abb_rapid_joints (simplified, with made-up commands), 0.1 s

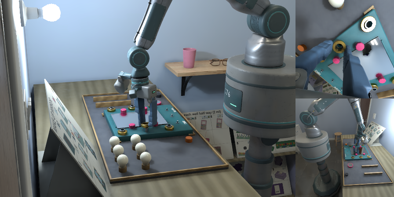R joints -1 52 105 11 27 137, 546 35 61, -6 9 -99, 57 -82 -11, 34. Torso joints 356. Base. Camera 948 1399 663, -28 -90 -34, -96 29 1
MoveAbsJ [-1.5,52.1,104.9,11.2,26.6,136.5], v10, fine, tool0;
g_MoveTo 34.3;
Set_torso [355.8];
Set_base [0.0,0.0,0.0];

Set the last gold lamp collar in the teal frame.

MoveAbsJ [-1.4,52.5,105.1,12.0,25.6,135.7], v40, fine, tool0;
g_MoveTo 26.1;
